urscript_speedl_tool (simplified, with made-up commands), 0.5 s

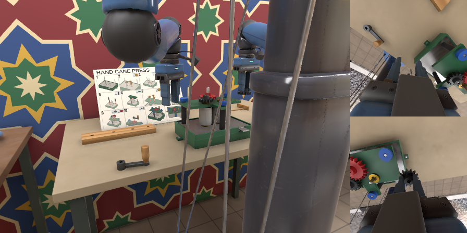R 285 148 884, 1 100 1, 92 -1 40, 24. L -18 157 709, 0 100 0, 60 0 80, 40. Base. Camera 337, -1 29 96, 100 2 0

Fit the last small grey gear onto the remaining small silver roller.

right: speedl(in_tool([0.009, -0.188, -0.052, 0.00, 0.00, 0.00]), a=5)
right: rq_move(255)
left: speedl(in_tool([0.048, -0.223, 0.052, -0.01, 0.00, 0.69]), a=5)
left: rq_move(146)
set_base([0.000, 0.000, 0.000])
